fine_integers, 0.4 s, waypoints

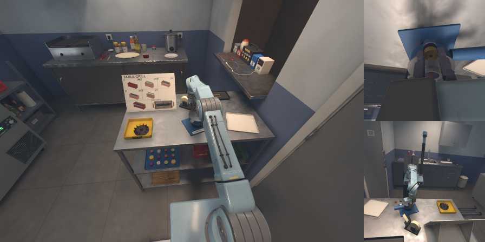R 774 27 985, 1 0 -100, 43 -90 1, 24. Base. Head -6 44. Camera 22 177 1582, 71 -7 -70, -10 -100 0
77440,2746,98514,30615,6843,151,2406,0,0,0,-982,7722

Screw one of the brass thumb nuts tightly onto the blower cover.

78297,2732,98411,30756,-6543,194,1735,-2,55,1,-985,7720
